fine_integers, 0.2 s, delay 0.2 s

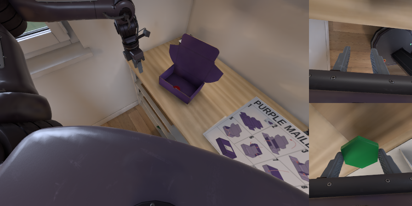R 356 -602 78, -5 23 -97, -98 -22 0, 69. L 522 214 193, 0 -10 -99, -64 -76 8, 40. Base. Camera 116 14 631, 45 12 -88, 26 -97 0
35569,-60171,7821,-23281,18577,2782,6899,52165,21384,19252,28584,-10442,551,3999,0,0,0

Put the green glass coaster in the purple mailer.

43837,-52598,9058,-23907,18299,2273,6535,52212,21363,19211,28584,-10443,548,3999,8,9,-1
